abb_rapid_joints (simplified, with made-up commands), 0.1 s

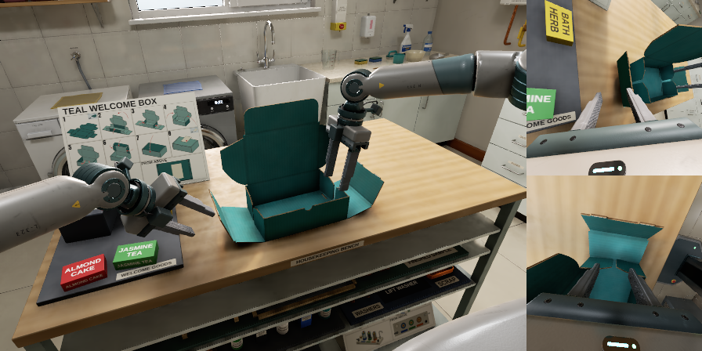R joints 117 28 -117 84 -59 74 -48, 675 -144 84, 0 14 -99, -100 -8 -1, 69. L joints 120 65 -120 118 -75 40 -121, 607 242 85, 39 -55 -74, 7 -78 62, 58. Torso joints 569. Base. Camera 17 220 539, 84 -20 -51, -26 -97 -5
T_ROB_R: MoveAbsJ [116.5,27.5,-116.8,83.7,-59.5,73.8,-47.7], v10, fine, tool0;
T_ROB_R: g_MoveTo 68.5;
T_ROB_L: MoveAbsJ [120.0,64.5,-119.6,117.6,-74.6,40.2,-121.4], v10, fine, tool0;
T_ROB_L: g_MoveTo 58.1;
Set_torso [569.2];
Set_base [0.0,0.0,0.0];

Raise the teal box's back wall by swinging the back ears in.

T_ROB_R: MoveAbsJ [115.8,27.5,-117.3,84.4,-59.8,73.1,-47.5], v80, fine, tool0;
T_ROB_R: g_MoveTo 69.8;
T_ROB_L: MoveAbsJ [120.2,63.9,-119.6,117.0,-74.6,41.0,-121.7], v30, fine, tool0;
Set_torso [568.3];
